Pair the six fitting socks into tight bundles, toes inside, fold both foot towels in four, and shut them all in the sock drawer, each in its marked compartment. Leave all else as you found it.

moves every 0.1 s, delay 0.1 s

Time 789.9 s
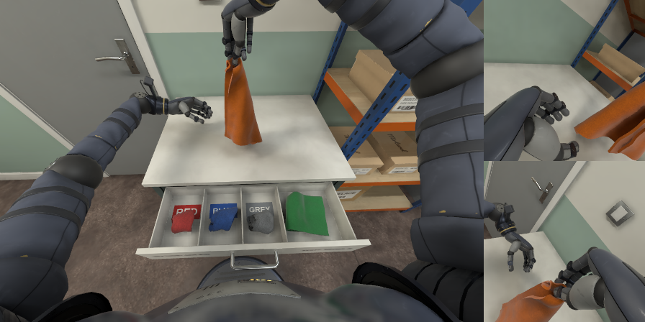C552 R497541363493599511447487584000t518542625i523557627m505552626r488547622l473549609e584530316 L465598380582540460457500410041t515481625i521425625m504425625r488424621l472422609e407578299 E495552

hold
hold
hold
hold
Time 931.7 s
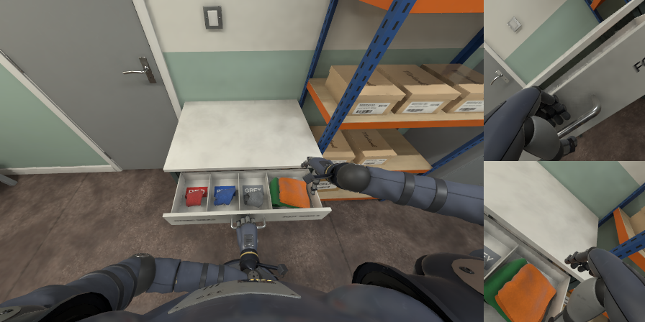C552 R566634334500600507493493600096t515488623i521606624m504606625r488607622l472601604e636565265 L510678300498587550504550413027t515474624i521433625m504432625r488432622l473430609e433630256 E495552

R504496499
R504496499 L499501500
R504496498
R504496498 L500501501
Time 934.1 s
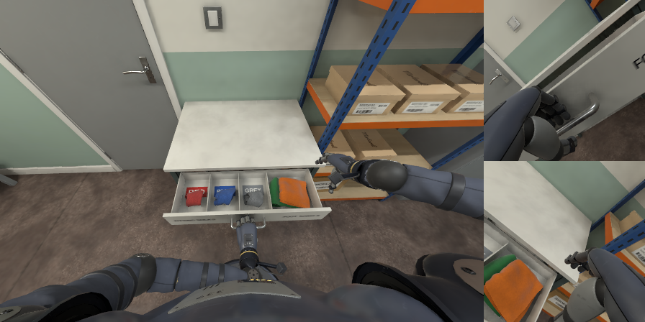C552 R577625330499600510489490599096t515488623i521606624m504606625r488607622l472601604e639553252 L510680301498586550504550414026t515474624i521433625m504433625r488432622l473430609e434630256 E495552

R504497499501499501500 L500501501m500497501
R505497499
R504498499
hold
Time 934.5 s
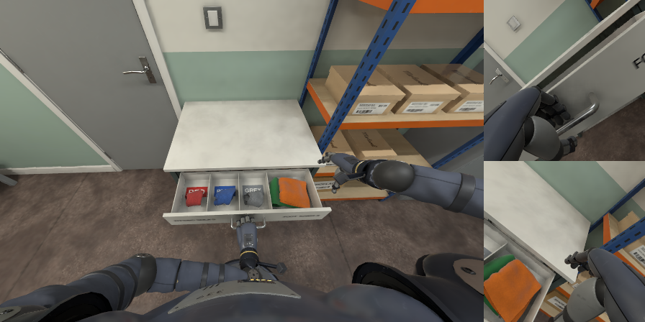C552 R579623330498599511488489599096t515488623i521606624m504606625r488607622l472601604e640551249 L510680301498586550504550414026t515474624i521433625m504433625r488432622l473430609e434630256 E495552

Lm500497500
hold
Lt500499500m500499500r500502500l500502500
Lt500496500i500504500m500503500r500505500l500505500
Lt500496500r500505500l500505500
Lt500496500i500504500m500504500r500505500l500505500
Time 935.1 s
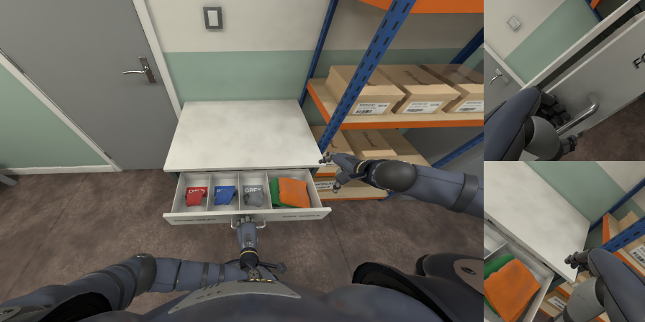C552 R580623330498599511488489599096t515488623i521606624m504606625r488607622l472601604e640551249 L510680301498586550504550414021t515471624i521436625m504435625r488436622l473434609e434630256 E495552

Lt500496500i500504500m500504500r500505500l500506500
Li500504500m500504500r500505500l500506500
Lt500496500i500504500m500504500r500506500l500506500
Lt500496500i500504500m500504500r500506500l500506500
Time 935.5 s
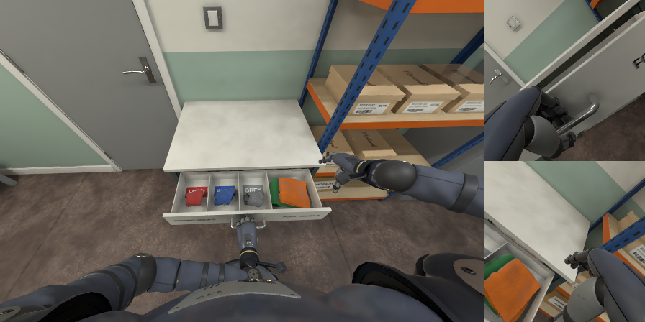C552 R580623330498599511488489599096t515488623i521606624m504606625r488607622l472601604e640551249 L510680301498587550504550414011t515467624i521440625m504440625r488443622l473441609e434630256 E495552

Lt500496500i500504500m500504500r500506500l500506500
Lt500496500i500504500m500504500
Lt500496500i500505500m500504500l500500499
Lt500501500i500505500m500504500
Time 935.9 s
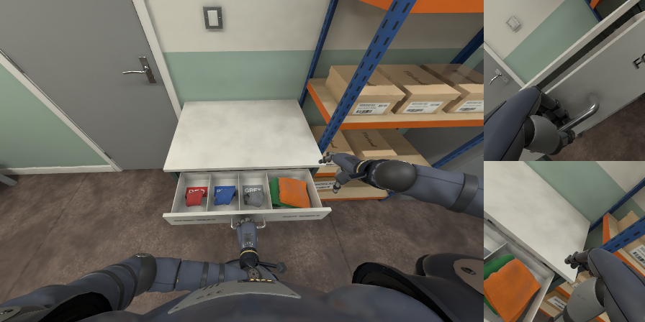C552 R580623330498599511488489599096t515488623i521606624m504606625r488607622l472601604e640551249 L510680301498587550503550413003t515463625i521445625m504445625r488448622l472445610e434630256 E495552

Lt500497499i500503500m500500501l500502499
Lt501483494i500506497m500502498r500503499l500501500
Lt503471487i499513493m501505496r500505498l501501500
Lt504466482i499516491m501508495r501506497l501503499
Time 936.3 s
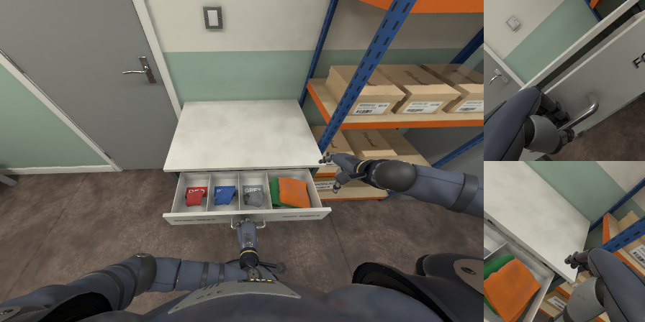C552 R580623330498599511488489599096t515488623i521606624m504606625r488607622l472601604e640551249 L510680301498587550503550413000t515460624i521449624m504449623r487449622l472444609e434630256 E495552

Lt504468483i499515492m500505497r501506497
Lm500504499
Lm500503499
Li500514493
Ll501504499
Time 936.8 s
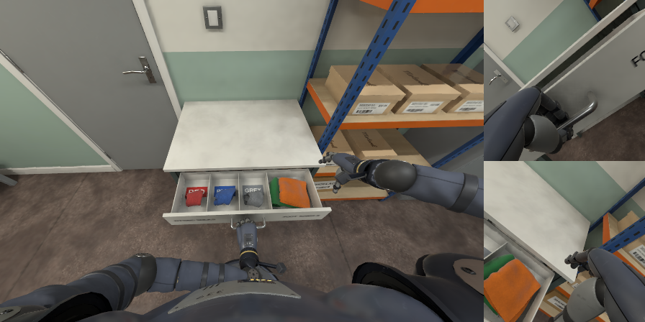C552 R580623330498599511488489599096t515488623i521606624m504606625r488607622l472601604e640551249 L510681301497587550503550413000t515459623i519450624m504451623r487450621l472444609e434630256 E495552

hold
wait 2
L499498502
L499498504
L499498505t505468483m500503498r501504498l501503499
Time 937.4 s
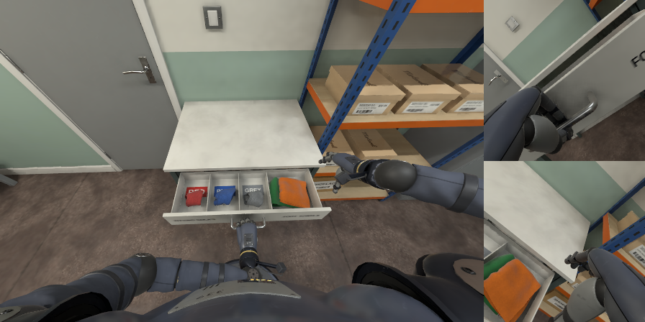C552 R580623330498599511488489599096t515488623i521606624m504606625r488607622l472601604e640551249 L510681301497587550503550413000t515459623i517450623m504451623r487450621l472444609e434630257 E495552

L499498505
L499497506
L499497507
L499498507
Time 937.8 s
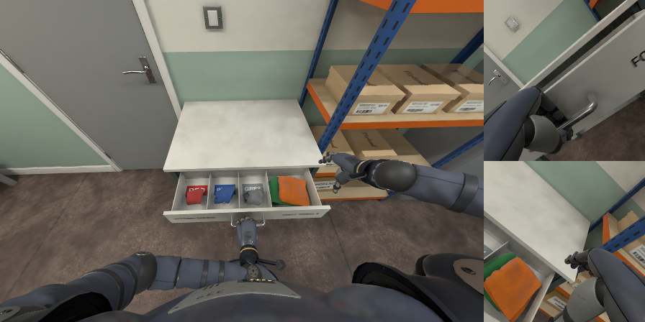C552 R580623330498599511488489599096t515488623i521606624m504606625r488607622l472601604e640551249 L510681304498587550503550413000t515459623i517450623m504451622r487450621l472444609e433630257 E495552

L499497507
L499497508
L499498509
L499497510
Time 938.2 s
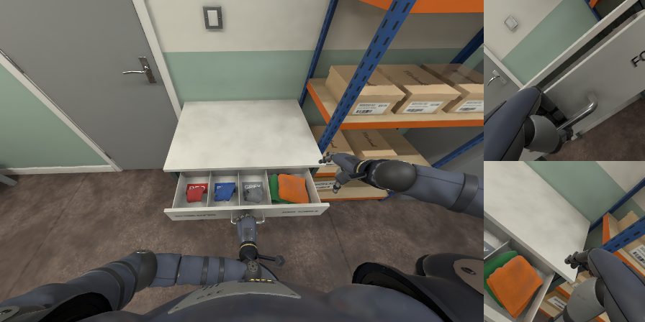C552 R580623330498599511488489599096t515488623i521606624m504606625r488607622l472601604e640551249 L510681307498587550503550413000t515459623i517450623m504451622r487450621l472444609e434629259 E495552

L499497510
L499497510i502515493
L499497510500500499500
L499497511
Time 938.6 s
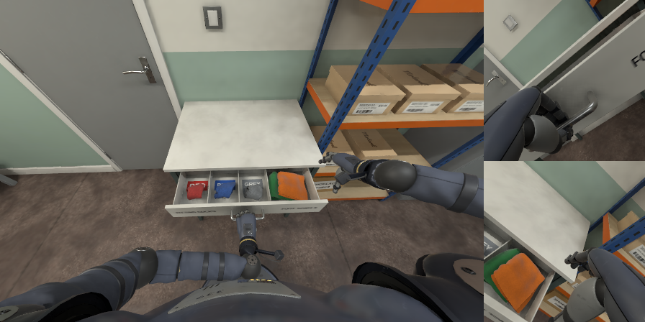C552 R580623330498599511488489599096t515488623i521606624m504606625r488607622l472601604e640551249 L509681311498587550502550413000t515459623i522450624m504451622r488450621l472444609e433629260 E495552

L500497511i498514493
L500497512
L500497512
L499497512
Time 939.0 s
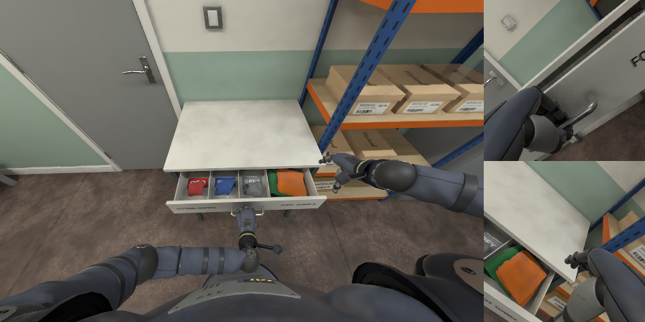C552 R580623330498599511488489599096t515488623i521606624m504606625r488607622l472601604e640551249 L509681315498587550502550413000t515459623i519450624m504451622r488450621l472444609e433628262 E495552

L499497512501499499500i501515493
L499497513
L499497513
L500497513
